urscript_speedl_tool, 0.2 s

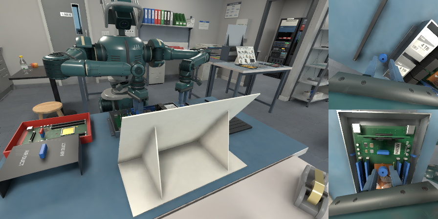R -112 359 692, 0 100 0, -64 0 77, 33. L 127 362 850, -1 100 1, -70 0 -71, 33. Base. Camera 419, 2 44 90, 100 -5 0

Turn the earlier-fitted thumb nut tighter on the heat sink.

speedl(in_tool([0.000, 0.002, 0.001, 0.00, 0.00, -1.75]), a=5) # right
rq_move(179) # right
speedl(in_tool([0.002, -0.005, 0.020, 0.00, 0.00, 0.00]), a=5) # left
rq_move(180) # left
set_base([0.000, 0.000, 0.00])
